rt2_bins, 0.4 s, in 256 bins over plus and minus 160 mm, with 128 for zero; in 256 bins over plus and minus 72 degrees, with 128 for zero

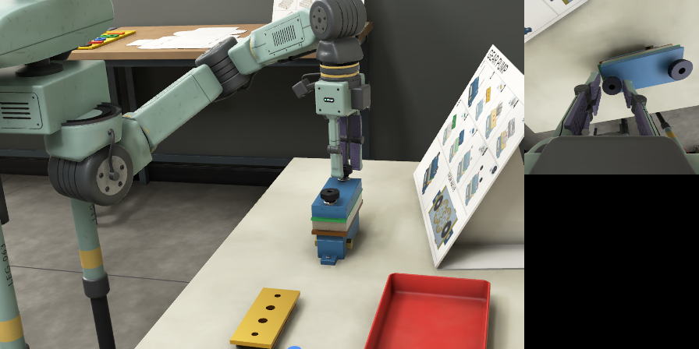R 649 111 985, 0 0 -100, -24 -97 0, 35. Base. Camera 920 -1076 1406, -31 89 -34, 95 31 -7

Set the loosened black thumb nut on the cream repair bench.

0 128 128 128 128 128 128 206 128 128 128
